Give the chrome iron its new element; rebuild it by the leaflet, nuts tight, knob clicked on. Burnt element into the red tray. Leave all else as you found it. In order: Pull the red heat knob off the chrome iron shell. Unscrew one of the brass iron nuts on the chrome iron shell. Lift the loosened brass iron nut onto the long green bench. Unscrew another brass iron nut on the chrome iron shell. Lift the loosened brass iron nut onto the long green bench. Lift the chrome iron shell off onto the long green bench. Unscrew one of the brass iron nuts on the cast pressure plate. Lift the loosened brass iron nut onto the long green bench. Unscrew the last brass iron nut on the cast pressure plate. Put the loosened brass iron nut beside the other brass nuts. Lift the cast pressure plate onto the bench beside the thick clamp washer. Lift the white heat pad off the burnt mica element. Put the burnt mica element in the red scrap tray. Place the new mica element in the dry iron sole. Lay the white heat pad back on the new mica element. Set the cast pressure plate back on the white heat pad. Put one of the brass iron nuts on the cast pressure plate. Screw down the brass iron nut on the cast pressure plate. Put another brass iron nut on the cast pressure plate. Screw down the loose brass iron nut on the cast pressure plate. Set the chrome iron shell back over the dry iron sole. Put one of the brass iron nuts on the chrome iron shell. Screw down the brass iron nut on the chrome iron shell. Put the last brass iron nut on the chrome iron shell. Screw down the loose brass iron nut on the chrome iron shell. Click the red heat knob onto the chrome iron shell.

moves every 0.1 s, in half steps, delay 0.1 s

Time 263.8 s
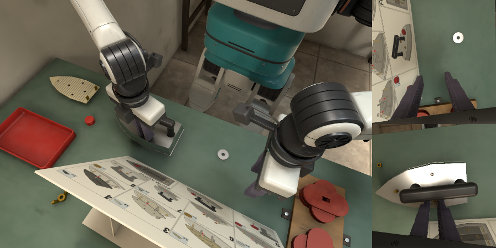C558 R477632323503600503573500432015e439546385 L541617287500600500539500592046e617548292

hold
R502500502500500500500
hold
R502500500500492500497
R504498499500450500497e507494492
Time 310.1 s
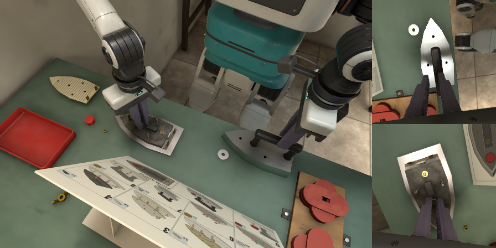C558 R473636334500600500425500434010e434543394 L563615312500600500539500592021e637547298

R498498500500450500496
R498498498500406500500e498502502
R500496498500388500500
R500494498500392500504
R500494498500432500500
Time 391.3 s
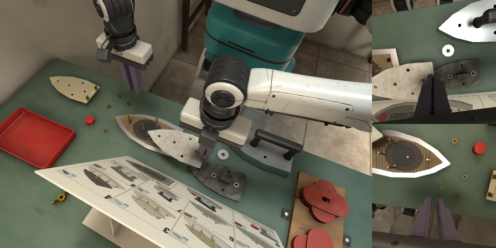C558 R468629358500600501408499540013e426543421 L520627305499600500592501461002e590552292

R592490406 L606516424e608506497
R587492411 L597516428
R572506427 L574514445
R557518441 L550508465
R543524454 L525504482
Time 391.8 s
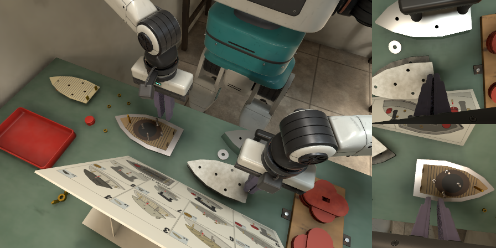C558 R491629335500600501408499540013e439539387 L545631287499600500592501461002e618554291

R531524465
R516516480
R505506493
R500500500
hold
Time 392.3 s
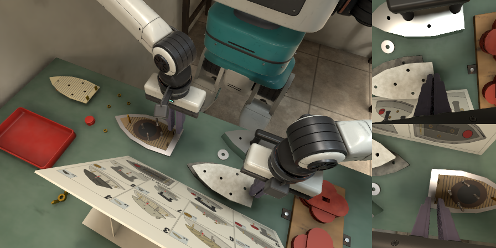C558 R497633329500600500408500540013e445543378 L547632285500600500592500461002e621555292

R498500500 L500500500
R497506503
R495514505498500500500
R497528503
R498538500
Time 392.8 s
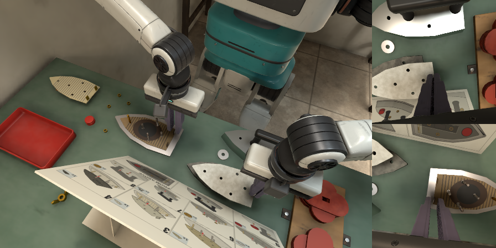C558 R496635329500600499408500540013e445543379 L547632285500600500592500461002e621555292

R500526500
hold
R500500500
R500500498500500500487
hold
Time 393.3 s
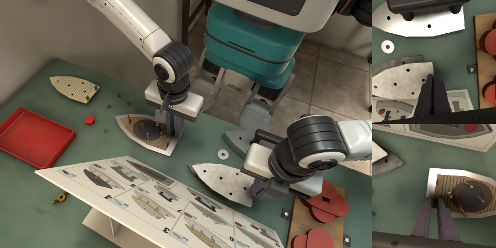C558 R496640329500600499408500540013e445546378 L547632285500600500592500461002e621555292

hold
hold
hold
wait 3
R500478500
R500456500
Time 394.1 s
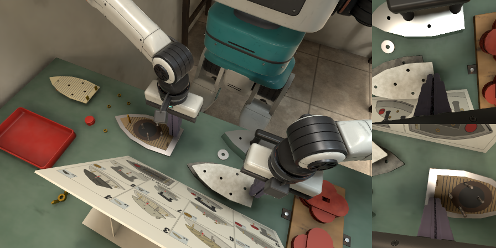C558 R496640329500600500408500540001e445546378 L547632285500600500592500461002e621555292

R500446502
R496446501
R479450498500498502500
R458458497500496502500
R429482495502492500500
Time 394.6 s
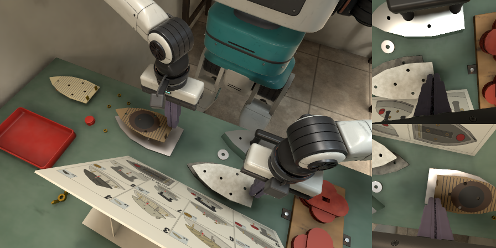C558 R494626329500600499408500539001e443540382 L547632285500600500592500461002e621555292

R402502493502490500500
R381512491500488500500e465512548
R369512490500486500500
R367512490500486500500
R367514492500486502500
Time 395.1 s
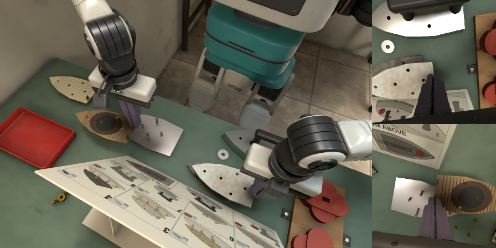C558 R467625327501600500404501530001e435542393 L547632285500600500592500461002e621555292

R367512490498486502500
R369510490498486502500
R373512489500486502500
R381512489500488502500
R408508491498490502500
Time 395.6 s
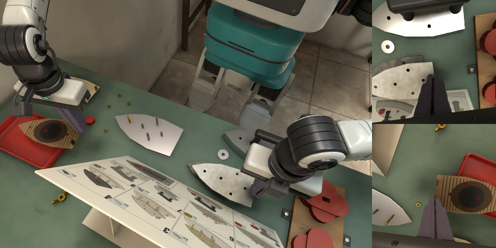C558 R431629324501600500401501517001e431549398 L547632285500600500592500461002e621555292

R440504495
R472500496498496502500
R493500497
R500500498
hold
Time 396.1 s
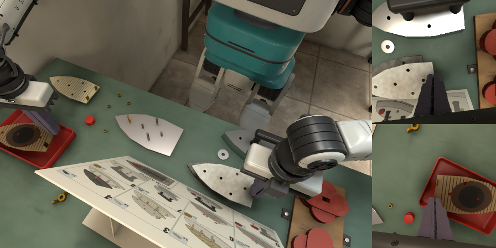C558 R416630323501600500401501511001e432551396 L547632285500600500592500461002e621555292

hold
hold
hold
R500498498
hold
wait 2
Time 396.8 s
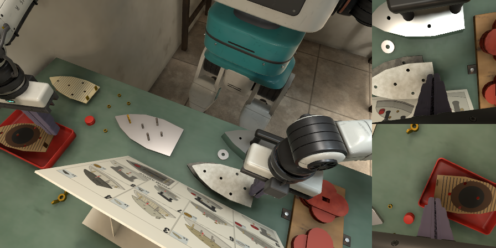C558 R416630323500600500401500511001e432551396 L547632285500600500592500461002e621555292

R504512501500502502500
R507526503
R503540503
R500546502
R500536500e503508493
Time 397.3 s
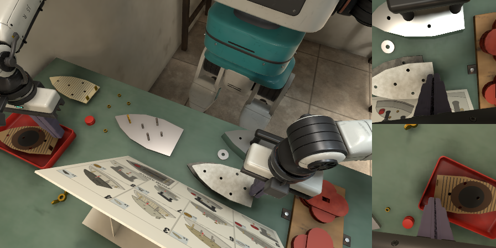C558 R417637324500600500401500512001e432553396 L547632285500600500592500461002e621555292

R500518500500500500510e503500493
R500506498500500500507e502500500
Re500504502
R500500500
hold
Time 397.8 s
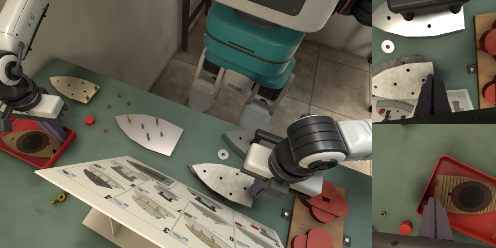C558 R417641323500600500401500512001e432555395 L547632285500600500592500461002e621555292

hold
hold
hold
hold
hold
R500480500
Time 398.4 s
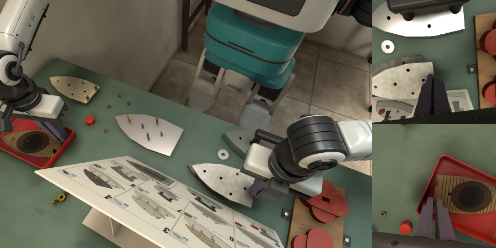C558 R417640323500600500401500512006e432555395 L547632285500600500592500461002e621555292

R503460503500500500507
R505452515500504500500
R512458534500506500500
R521474561500510500500
R529494586500516500500
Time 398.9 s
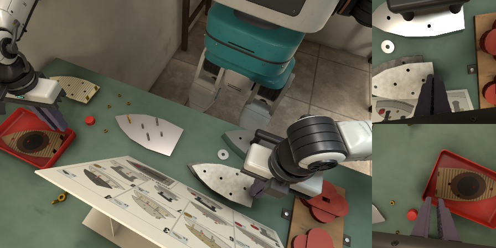C558 R419631329499600500401499516013e430550400 L547632285500600500592500461002e621555292

R535502603500520498500
R538502610502520498500e483494610
R538502610502520498500e491500602
R537504603502520498500e498508597
R530504580502516498500
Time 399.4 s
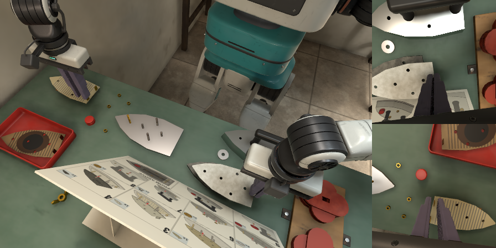C558 R428631357499600499406500533013e424548429 L547632285500600500592500461002e621555292

R520502553502510500500
R508502527
hold
R500500502
hold
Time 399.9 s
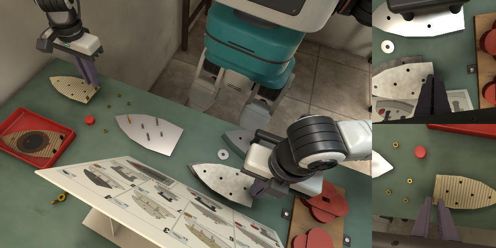C558 R432631367499600499408499539013e425551441 L547632285500600500592500461002e621555292

R502502500
R502514500
R502528502502500498500
R502532502
R502530500
R500518500
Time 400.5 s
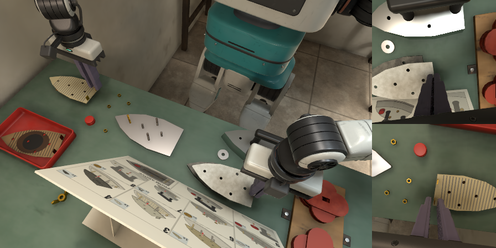C558 R432636367501600501408500539013e425552440 L547632285500600500592500461002e621555292

hold
hold
R500498498498500500487
hold
R500500500500500500500
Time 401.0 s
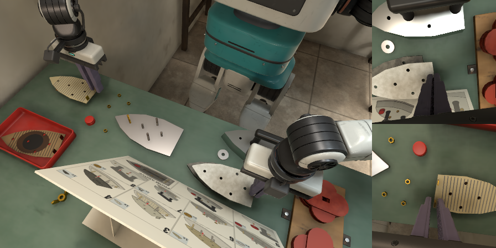C558 R432638367500600500408500539013e425552440 L547632285500600500592500461002e621555292

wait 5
R500502502
hold
hold
R500496502
R502488500
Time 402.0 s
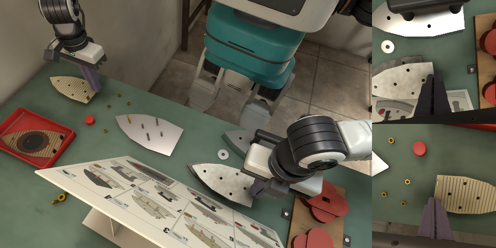C558 R432638367500600500408500539001e425552440 L547632285500600500592500461002e621555292

R514470489
R534456478
R562460464e498474455
R585472449e499472429
R599478440e504472407
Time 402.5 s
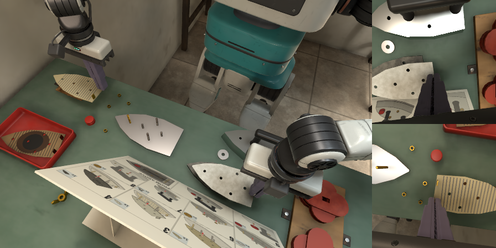C558 R442630361500600500408500539001e425549435 L547632285500600500592500461002e621555292

R607480436e509474402
R598482442e517476406
R587488450
R591494446
R603500439
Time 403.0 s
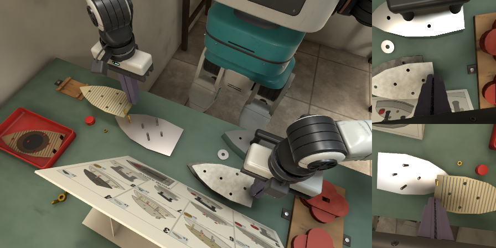C558 R469625346500600500408500539001e428542409 L547632285500600500592500461002e621555292

R609502435500502500500
R603502439e558494401
R578508454e550496428
R549514469
R523512485
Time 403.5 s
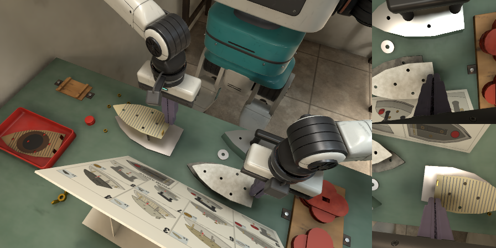C558 R495627331500600501408499540001e442541382 L547632285500600500592500461002e621555292

hold
hold
hold
hold
hold
R498498498
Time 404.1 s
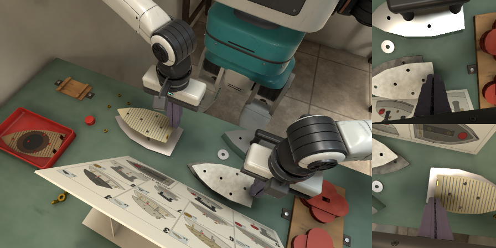C558 R496628330500600500408500540001e444542380 L547632285500600500592500461002e621555292

hold
hold
hold
R498500500498500500500
R498502500
R498506500
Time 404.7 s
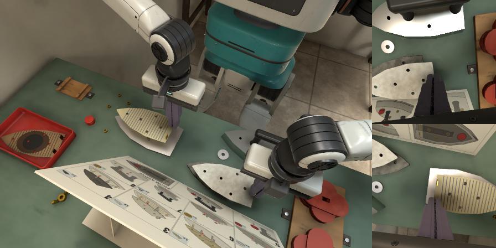C558 R496628329500600500408500540001e444542380 L547632285500600500592500461002e621555292

R500512500
R500514500
R500514500
hold
hold
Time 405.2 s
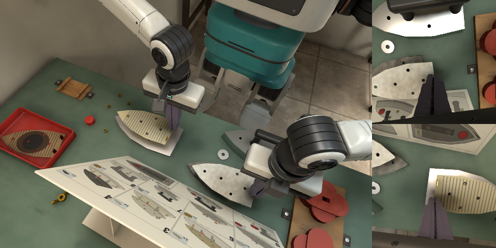C558 R496631329500600500408500540001e444543380 L547632285500600500592500461002e621555292

hold
R500512502
R500524502
R500528500
R500526498
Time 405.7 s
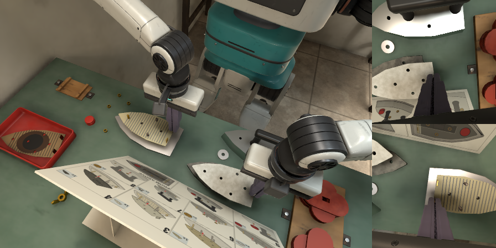C558 R496634330500600500408500540001e444545380 L547632285500600500592500461002e621555292

R500524500
R500520502500500500512
R500512500
R500504500
hold
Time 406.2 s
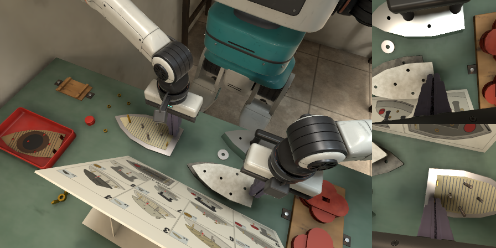C558 R496639329500600500408500540007e444548378 L547632285500600500592500461002e621555292

hold
hold
R500480500
R498460502500498500507
R488450513500490500500
R477450525500480500500
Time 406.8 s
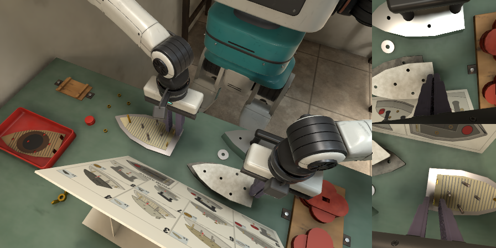C558 R496635330500600500408500540020e443546379 L547632285500600500592500461002e621555292

R459464548500466500500
R445482565500452500500 L497498503
R435496576500444500500e450500591 L477494517
R430506581502440502500e454504598 L452490535
R428510583502438502500e459514605 L422484556
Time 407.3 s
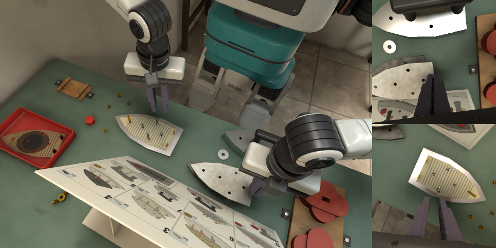C558 R484627344500600499400501504020e433542397 L545631287500600500592500461002e619554291

R428510583502438500500e467516614 L401480573
R428510583502438500500 L389478581
R430510583500436502500 L385480584
R430510583500436502500 L385486584
R430508583502438502500 L389490581
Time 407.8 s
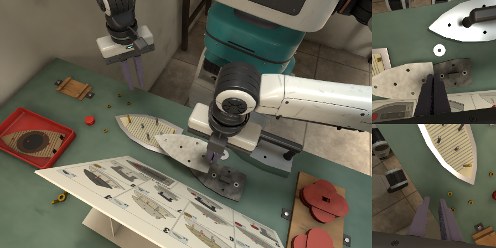C558 R464630367501600499415500447020e425548430 L518626306501600500592499461002e591552292

R430508583502440502500 L405496570
R435508576502442502500 L426500555
R449508558502454502500 L447510538
R464504541500468502500 L466516524500502502500
R482502520500484502500 L484512510
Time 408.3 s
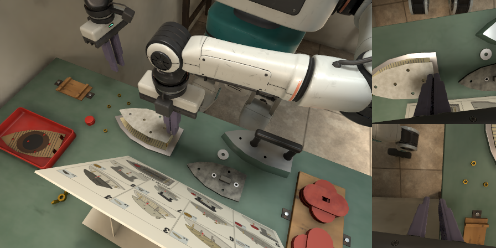C558 R446632387501600499454500411020e430557460 L494626324501600500592499461002e566553301

L495504503
hold
R500500500502500500500
hold
hold
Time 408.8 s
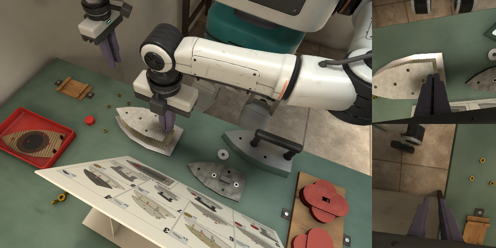C558 R444632390500600500460500408020e432558464 L492627325500600500592500460002e564554302

L502502498500498500500
L503506497
L502510500
L500512500
L500514500
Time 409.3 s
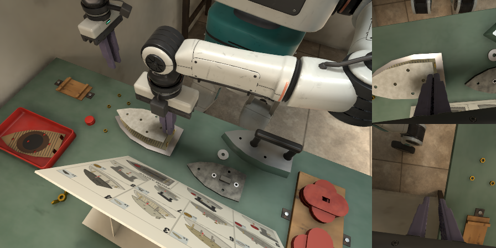C558 R444632390500600500460500408020e432558464 L493629325500600500592500461002e564555302

L500514500
L500508500
hold
hold
L500510500
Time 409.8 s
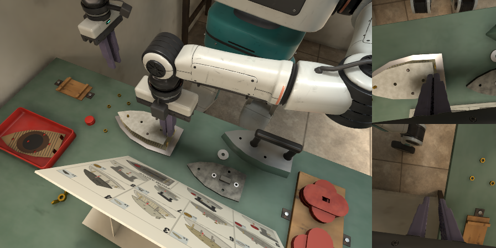C558 R444632390500600500460500408020e432558464 L493631325500600500592500461002e564556302

L500522500
L500526500e498506502
L500526500
L500522500
L500518500500500500511
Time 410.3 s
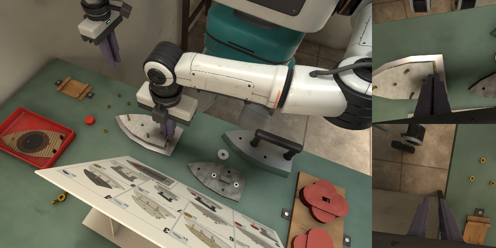C558 R444632390500600500460500408020e432558464 L493637325500600500592500461002e563558302

L500512500
L500504500
hold
hold
hold
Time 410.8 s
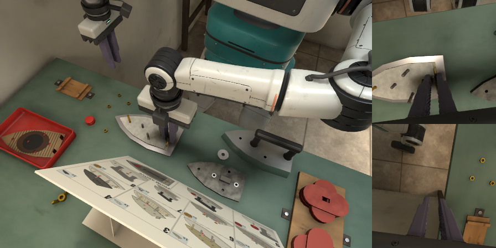C558 R444632390500600500460500408020e432558464 L493639325500600500592500461013e563559302

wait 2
L500478500
L502456500500498500508
L509452494500490500500
L519460486500478500500
L535478472500458500500
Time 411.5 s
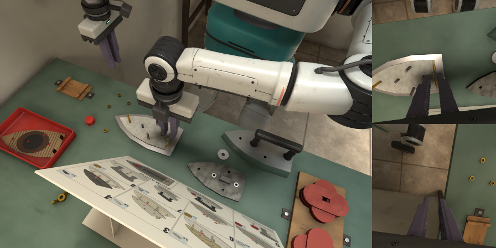C558 R444632390500600500460500408020e432558464 L493632324500600500593500464021e565555302

L549496463502442500500
L558506455502434500500
L559508452500428500500
L561506452500426498500
L561506452502426498500
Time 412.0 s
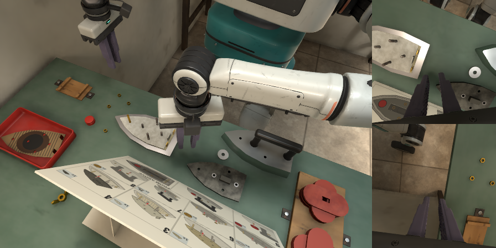C558 R444632390500600500460500408020e432558464 L507630314499600500598501517021e579553295

L561506452502428500500
L561506452500428500500
L560506454500428498500
L556506457500432498500e554496494
L544506466500448500500e542496497
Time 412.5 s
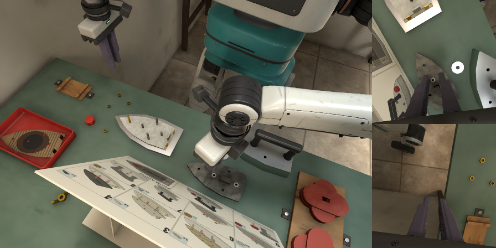C558 R444632390500600500460500408020e432558464 L524631301500600500564500577021e597554291

Re500502500 L530504477500466500500e531496499
L516502488500482498500
hold
L500498500500500500500
L500500500
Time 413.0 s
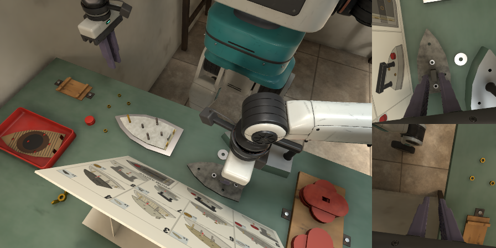C558 R444632390500600500460500408020e432558464 L531632295500600500539500592021e605553290

L500502500
L498516500
L498530500
L498536500
L500532500
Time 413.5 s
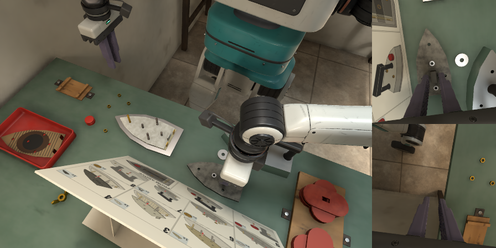C558 R444632390500600500460500408020e432558464 L531636295500600500539500592021e604555290

L500520500
hold
hold
L500498500500500500479
hold
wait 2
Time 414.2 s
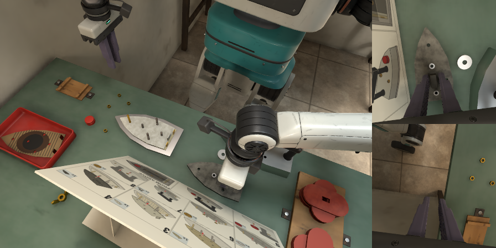C558 R444632390500600500460500408020e432558464 L530640295500600500539500592021e604557290

hold
hold
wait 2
L500490500
L498476500
L484456510
